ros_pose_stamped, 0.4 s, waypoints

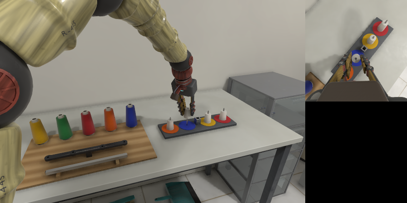R 521 -556 97, 25 -28 -92, -76 -65 -1, 30. Camera -155 -194 506, 87 -25 -43, -29 -96 -2
pose: {position: {x: 0.5208, y: -0.5559, z: 0.0971}, orientation: {x: 0.892, y: -0.409, z: 0.178, w: 0.078}}
gripper: {position: 0.0299}

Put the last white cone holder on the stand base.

pose: {position: {x: 0.5204, y: -0.5559, z: 0.0575}, orientation: {x: 0.892, y: -0.409, z: 0.178, w: 0.078}}
gripper: {position: 0.0223}
